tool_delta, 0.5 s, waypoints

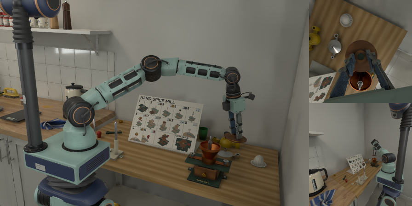R 400 477 1122, 21 98 7, 29 1 -96, 36. Base. Camera 706, 1 29 96, 100 -3 0

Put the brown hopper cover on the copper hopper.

R500500500501500500464 B502512502
